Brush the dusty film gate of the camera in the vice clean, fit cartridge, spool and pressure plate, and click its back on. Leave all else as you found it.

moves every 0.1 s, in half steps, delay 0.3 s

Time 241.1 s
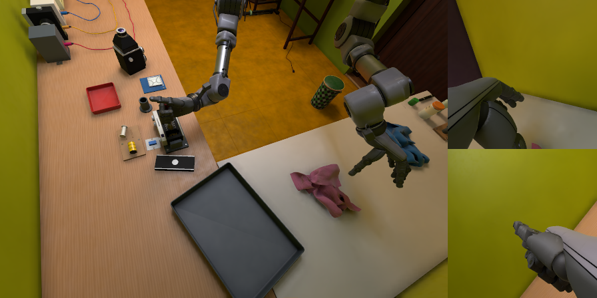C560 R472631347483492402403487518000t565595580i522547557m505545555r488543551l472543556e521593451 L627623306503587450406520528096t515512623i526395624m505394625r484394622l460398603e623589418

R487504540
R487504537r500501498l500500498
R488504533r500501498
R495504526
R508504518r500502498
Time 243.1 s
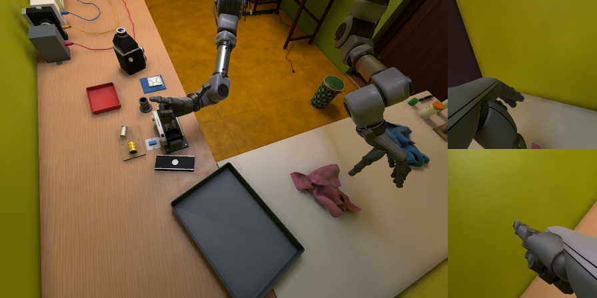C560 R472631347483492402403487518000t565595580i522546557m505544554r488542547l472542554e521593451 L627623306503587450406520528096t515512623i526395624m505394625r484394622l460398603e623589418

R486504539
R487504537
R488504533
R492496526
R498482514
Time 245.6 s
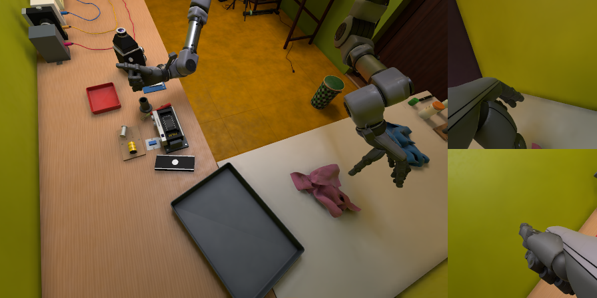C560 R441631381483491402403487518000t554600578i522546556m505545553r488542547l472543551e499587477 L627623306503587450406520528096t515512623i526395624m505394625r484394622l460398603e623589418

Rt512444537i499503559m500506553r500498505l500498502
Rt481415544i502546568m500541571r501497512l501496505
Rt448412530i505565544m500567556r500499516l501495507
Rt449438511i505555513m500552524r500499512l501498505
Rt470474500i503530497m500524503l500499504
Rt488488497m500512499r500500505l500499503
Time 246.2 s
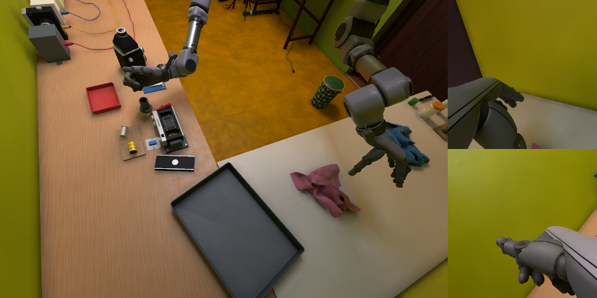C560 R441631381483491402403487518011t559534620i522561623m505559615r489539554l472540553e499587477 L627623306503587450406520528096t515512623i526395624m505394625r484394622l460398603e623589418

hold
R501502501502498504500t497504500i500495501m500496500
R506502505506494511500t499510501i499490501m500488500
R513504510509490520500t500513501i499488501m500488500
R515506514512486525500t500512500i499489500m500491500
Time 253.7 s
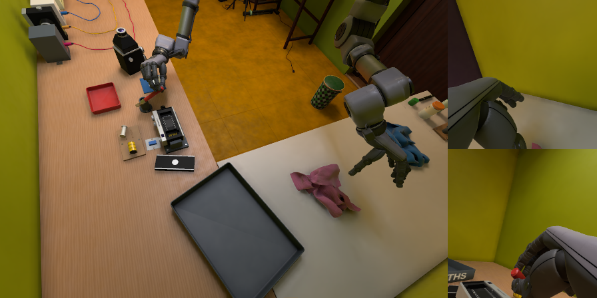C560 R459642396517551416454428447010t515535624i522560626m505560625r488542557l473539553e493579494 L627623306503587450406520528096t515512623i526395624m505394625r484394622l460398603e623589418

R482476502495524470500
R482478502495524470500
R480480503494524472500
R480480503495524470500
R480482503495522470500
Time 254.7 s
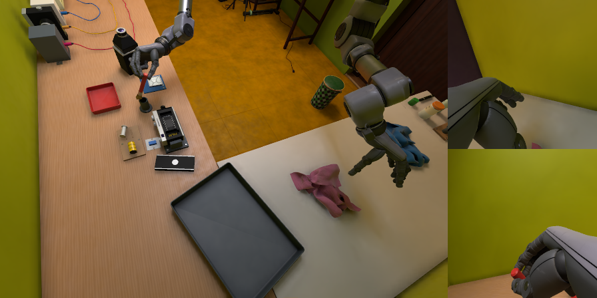C560 R449630397503536407408464483010t515535624i522560626m505560625r488543556l472540551e484569504 L627623306503587450406520528096t515512623i526395624m505394625r484394622l460398603e623589418

R477498503495522470500
R479502505496522472500
R483506503496520475500
R486506503497516480500
R493504502500510489500
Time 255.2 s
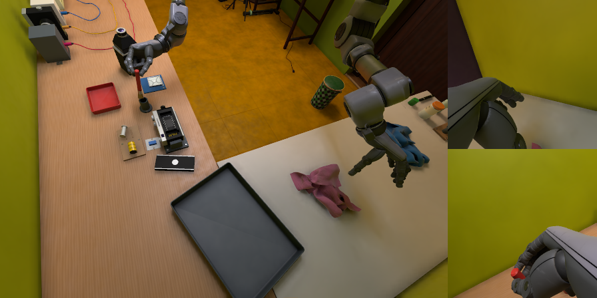C560 R443629398492533406401490505010t515535624i522560626m505560625r488543556l472540551e476564502 L627623306503587450406520528096t515512623i526395624m505394625r484394622l460398603e623589418

R497502500
hold
hold
R501510499
R501520499
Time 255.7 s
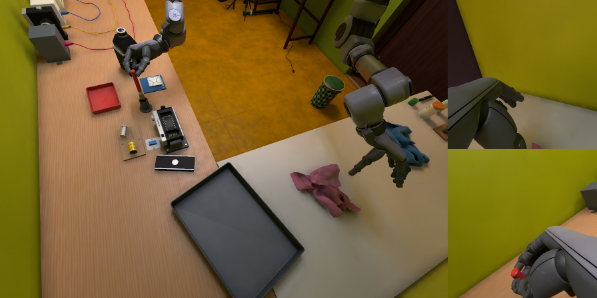C560 R441630398488533406401500513010t515535624i522560626m505560625r488543556l472540551e473563501 L627623306503587450406520528096t515512623i526395624m505394625r484394622l460398603e623589418

R503530500
R501536501
R500540500
R500540500
R500534500
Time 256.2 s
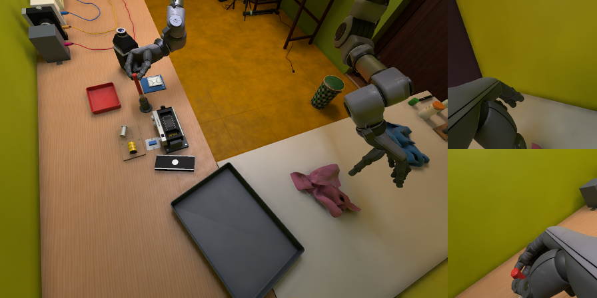C560 R441636398488533406401499512010t515535624i522560626m505560625r488543556l472540551e479568500 L627623306503587450406520528096t515512623i526395624m505394625r484394622l460398603e623589418

R500526500
R499514501
hold
hold
hold
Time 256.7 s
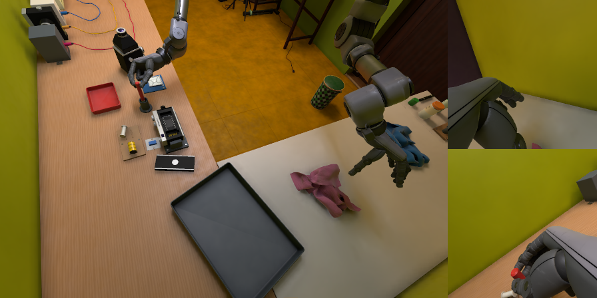C560 R441643398488533406401499512010t515535624i522560626m505560625r488543556l472540551e484574497 L627623306503587450406520528096t515512623i526395624m505394625r484394622l460398603e623589418

Rt502508497i500494498m500496498
Rt501503499i500498499m500499499
Rt500499500i500501500m500501500
hold
Ri500501500m500501500
Rt500499500i500501500m500501500
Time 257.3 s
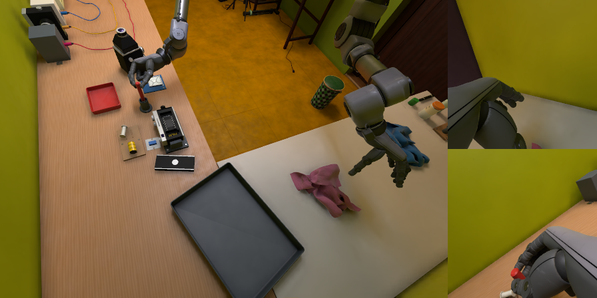C560 R441643398488533406401499512011t515534624i522560625m505560625r488543556l472540551e484573497 L627623306503587450406520528096t515512623i526395624m505394625r484394622l460398603e623589418

Rt500497500i500503500m500503500
Rt500492500i501506500m500506500r500499503l500499502
Rt500490500i501509500m500509500r500498506l500499504
Rt500489500i501510500m500511500r500497507l500499504
Rt500491500i501508500r500499506l500499505
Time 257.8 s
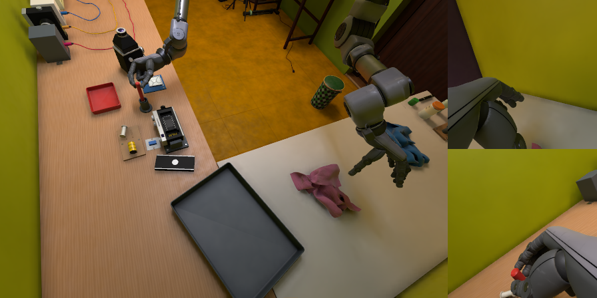C560 R441643398488533406401499512016t515532624i522563626m505563625r488543556l472540551e484573497 L627623306503587450406520528096t515512623i526395624m505394625r484394622l460398603e623589418

Rr500500504l500499505
hold
Rt500499500
R500496500r500500501
R502482504
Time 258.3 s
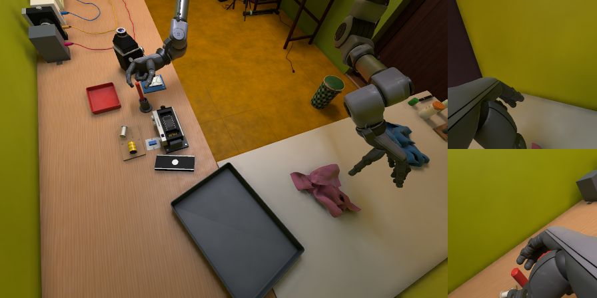C560 R441643398488533406401499512041t515519624i523575626m505575625r489540565l473538558e484573497 L627623306503587450406520528096t515512623i526395624m505394625r484394622l460398603e623589418

R499466507497498500500
R489452503492494506500
R480446492486490509500
R474450475482484513500
R472458465479476516500
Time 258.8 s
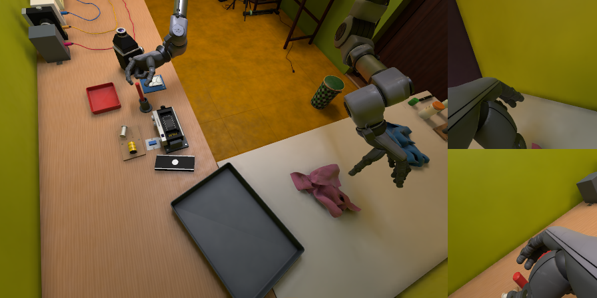C560 R441638399489532406401499511042t515518624i523575626m505575625r489540566l473538559e480569500 L627624306503587450406520528096t515512623i526395624m505394625r484394622l460398603e623589418

R478464460479472516500
R487470458485470513500
R497474456489466512500
R506476456493466510500
R514482456497466509500
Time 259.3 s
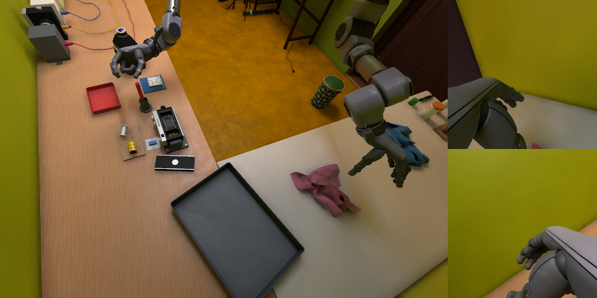C560 R435626391505516401401487493042t515518624i523575626m505575625r489540566l473538559e477570496 L627623306503587450406520528096t515512623i526395624m505394625r484394622l460398603e623589418

R521486454502464507500
R527490451507464507500
R531496452513464507500
R534502452517466508500
R535506454520470508500
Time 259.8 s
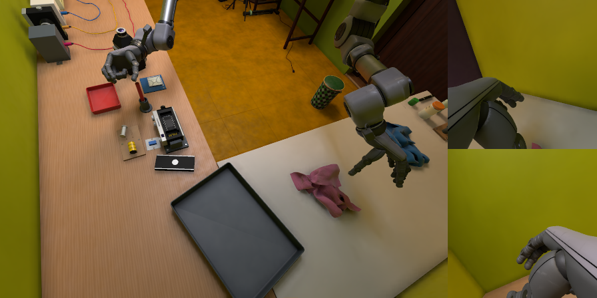C560 R440621380535515408410479462042t515518624i523575626m505575625r489540566l473538559e477574488 L627623306503587450406520528096t515512623i526395624m505394625r484394622l460398603e623589418

R537512452524474509500
R538518451527476512500
R533524451529484516500
R526528453529490522500
R514534456528498523500
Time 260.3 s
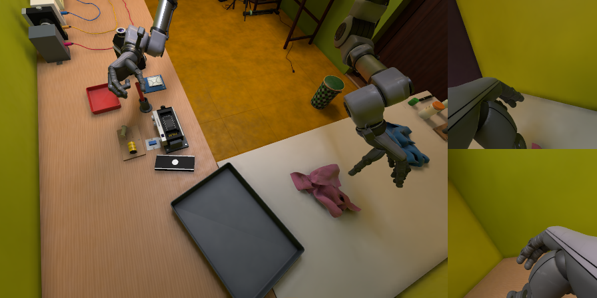C560 R450624368557533425425483436042t515518624i523575626m505575625r489540566l473538559e476577479 L627623306503587450406520528096t515512623i526395624m505394625r484394622l460398603e623589418

R503538459525506526500
R495540465522514526500
R486540471521518528500
R480540478518522525500
R476540485516524524500
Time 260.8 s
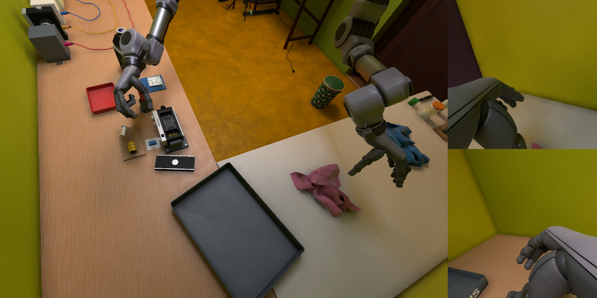C560 R453633356549561438430485431042t515518624i523575626m505575625r489540566l473538559e478581470 L627623306503587450406520528096t515512623i526395624m505394625r484394622l460398603e623589418

R476540491516524524500
R476538494515526525500
R477538498513528524500
R482538502515526522500
R483536506513526524500
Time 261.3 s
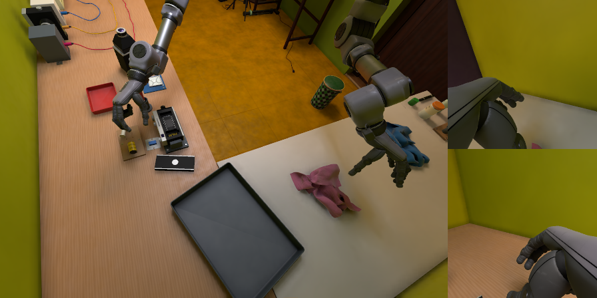C560 R446645352520578441420478444042t515518624i523575626m505575625r489540566l473538559e484585462 L627624306503587450406520528096t515512623i526395624m505394625r484394622l460398603e623589418

R486534509513526524500
R490532513513526524500
R498528514512526522500
R500522514510522521500
R503514511509516517500
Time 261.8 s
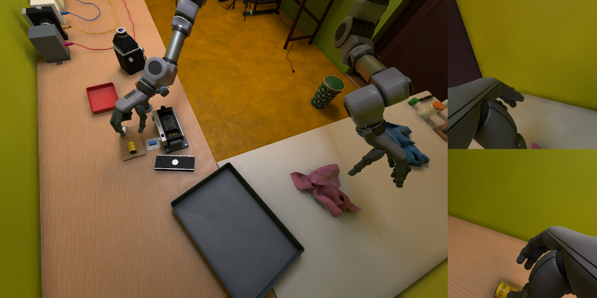C560 R441654353489586450414467461042t515518624i523575626m505575625r489540566l473538559e492588455 L627623306503587450406520528096t515512623i526395624m505394625r484394622l460398603e623589418

R502508507506510508500
hold
hold
hold
R497502492507500496500
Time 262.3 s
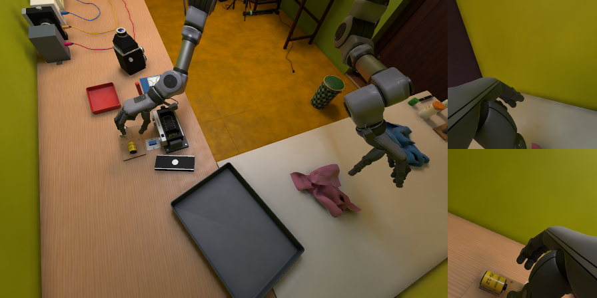C560 R440659356471587460414457471042t515518624i523575626m505575625r489540566l473538559e497589450 L627623306503587450406520528096t515512623i526395624m505394625r484394622l460398603e623589418

R495506485515500490500
R494506475521500484500
R494510472525500482500
R493512469529500481500
R495512470529500481500
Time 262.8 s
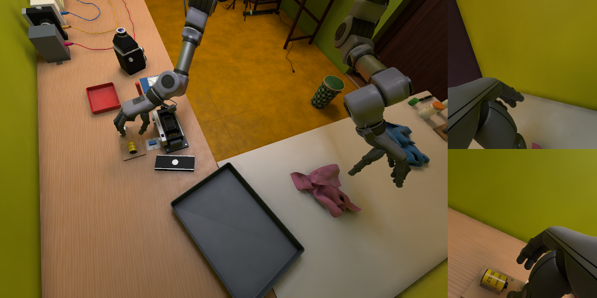C560 R439660355475591466412464468042t515518624i523575626m505575625r489540566l473538559e498589446 L627623306503587450406520528096t515512623i526395624m505394625r484394622l460398603e623589418

R495512470528500479500
R494512472528498479500
R495518476524498484500
R495522482518500490500
R500526492511500494500
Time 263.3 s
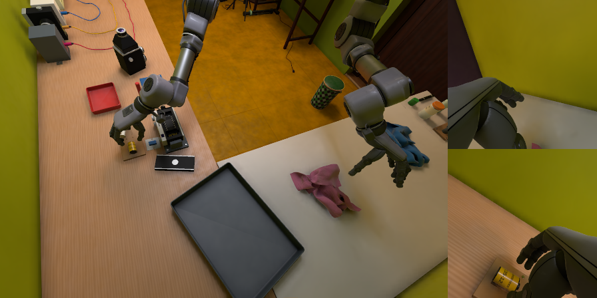C560 R439663348493599489408489462042t515518624i523575626m505575625r489540566l473538559e497584427 L627623306503587450406520528096t515512623i526395624m505394625r484394622l460398603e623589418

R500522497
R501514501
hold
hold
hold
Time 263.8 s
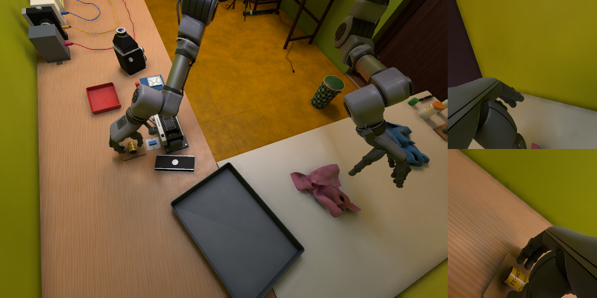C560 R438669345500600500408500461042t515518624i523575626m505575625r489540566l473538559e496578414 L627623306503587450406520528096t515512623i526395624m505394625r484394622l460398603e623589418

Rt500502500i500498500m500499500
Rt500505500i499494500m500495500
hold
Rt500505500i499494500m500495500
Rt500504500i499494500m500495500
Rt500504500i499494500m500495500
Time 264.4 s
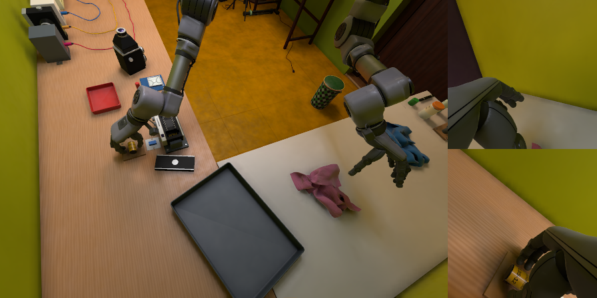C560 R438669345500600500408500461034t515522624i523571626m505571625r489540566l473538559e496578414 L627623306503587450406520528096t515512623i526395624m505394625r484394622l460398603e623589418

Rt500504500i499494500m500495500
Rt500504500i499494500m500495500
Rt500505500i500498499m500495500
Rt500499500i500499499m500495500
Rt500505499i500495499m500499499
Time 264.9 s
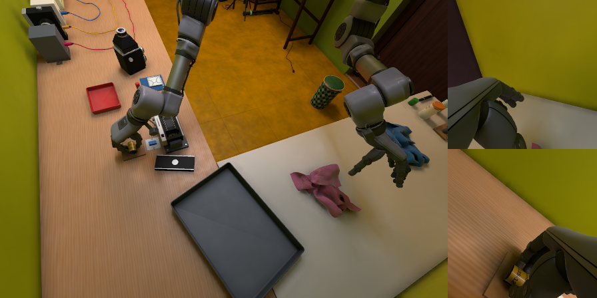C560 R438669345500600500408500461022t515526625i522564626m505564625r489540566l473538559e496578414 L627623306503587450406520528096t515512623i526395624m505394625r484394622l460398603e623589418

Rt501509497i499493498m500498498r500500498l500500498
R500498500500502500500t501514496i499492498m500496497r500500497
R501484501500506500500l500500497
R504470501500512500500r500500497
R509464503500522500500t502512497r500500497l500500498
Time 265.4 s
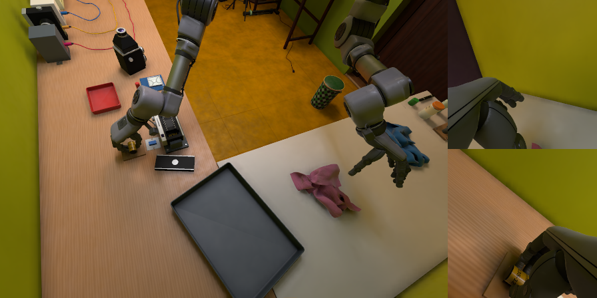C560 R438669345500600500408500461020t515527624i522562626m505563625r489540564l473538558e496578414 L627623306503587450406520528096t515512623i526395624m505394625r484394622l460398603e623589418

R513462504500532500500l500500498
R517464505500538500500r500500497l500500498
R520468508500540500500
R523472508500540500500r500501497l500501498
R527476509500540500500
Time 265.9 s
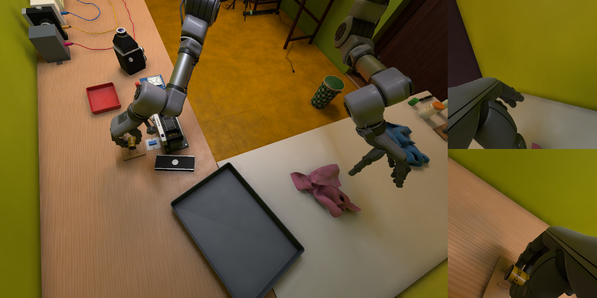C560 R441660346500600500401500483020t515527624i522562626m505563625r489540560l473538555e499581419 L627623306503587450406520528096t515512623i526395624m505394625r484394622l460398603e623589417

R530478509501540499500
R533484512501538499500m500496499r500501498l500501498
R533486512500538500500
R534490513501540501500
R536492512503540500500
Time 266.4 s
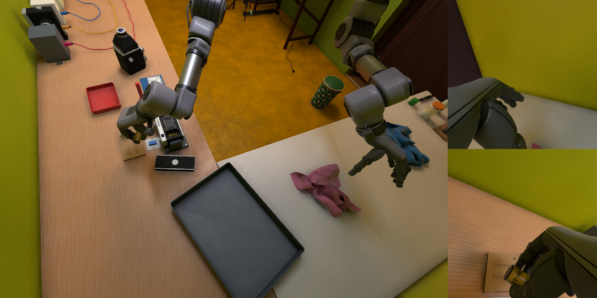C560 R448654349500600499402501519020t515527624i522562626m505563625r488542557l473539552e504581416 L627623306503587450406520528096t515512623i526395624m505394625r484394622l460398603e623589418

R536492512501538499500
R534496513500538500500
R536498515500540500500
R536500512501538499500
R537502513501538499500
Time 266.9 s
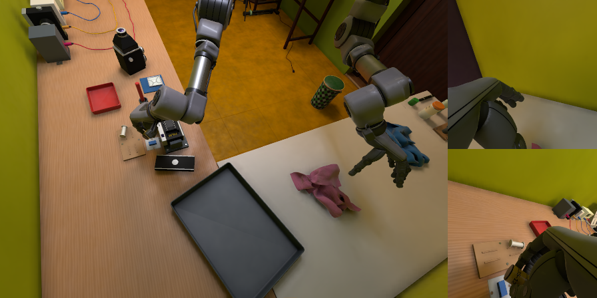C560 R457652352500600499415500552020t515527624i522562626m505563625r488542556l472539551e508579412 L627624306503587450406520528096t515512623i526395624m505394625r484394622l460398603e623589418

R537504513500540500500
R536504515500540500500
R534506513501538499500
R533508512501538499500
R529510511500532500500
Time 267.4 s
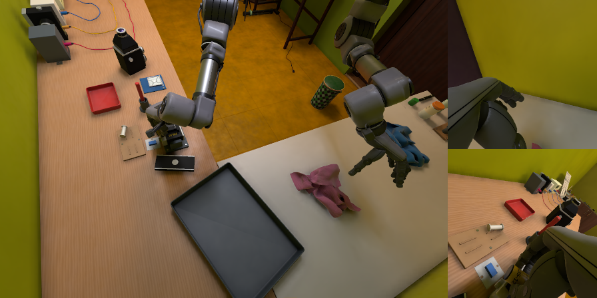C560 R467652356500600499439500579020t515527624i522562626m505563625r488542556l472539551e511577407 L627623306503587450406520528096t515512623i526395624m505394625r484394622l460398603e623589418

R521508509500524500500
R511506505
R503502500501504499500
R500500500
hold
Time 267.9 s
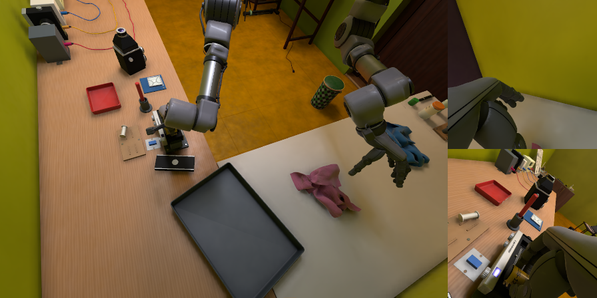C560 R474654358500600500460500592020t515527624i522562626m505563625r488542556l472539551e512575404 L627624306503587450406520528096t515512623i526395624m505394625r484394622l460398603e623589418

hold
hold
R500504500499502501500
R500510500499504501500
R503512500
R501508499
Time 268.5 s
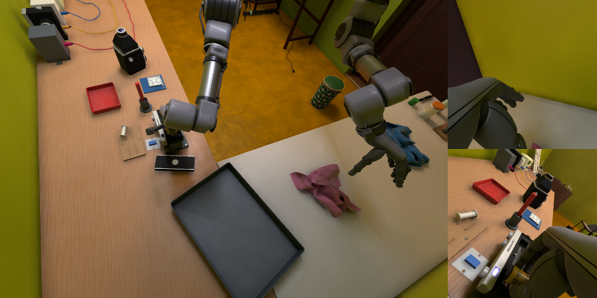C560 R474655358500600500461500592020t515527624i522562626m505563625r488542556l472539551e512574403 L627623306503587450406520528096t515512623i526395624m505394625r484394622l460398603e623589418

R499506499
R496504499
hold
hold
hold
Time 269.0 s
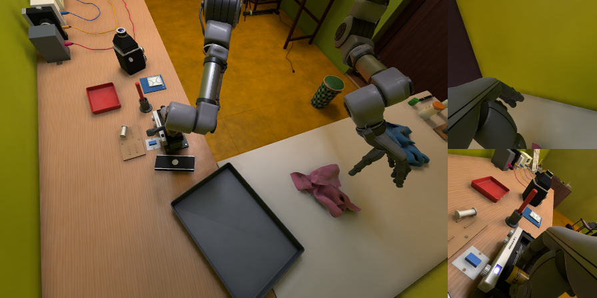C560 R474657358500600499462500593020t515527624i522562626m505563625r488542556l472539551e512572401 L627623306503587450406520528096t515512623i526395624m505394625r484394622l460398603e623589418

Rt501506499i500496499m500498499
Rt500501500i500499500m500499500
Rt500499500i500501500m500501500
hold
Rt500499500i500501500m500502500
Ri500501500
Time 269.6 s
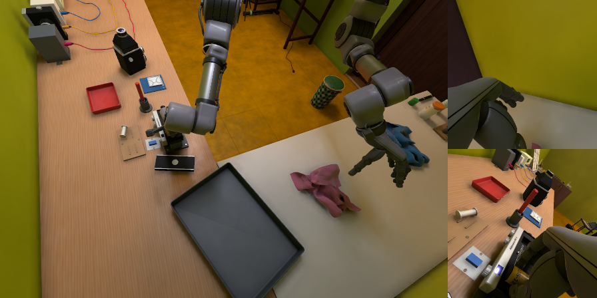C560 R473657358500600499462500593022t515526624i522563626m505563625r488542556l472539551e512572401 L627623306503587450406520528096t515512623i526395624m505394625r484394622l460398603e623589418

Rt500496500i500504500m500504500
Rm500503500
Rt500495500
hold
R497492500500498500500t501495500
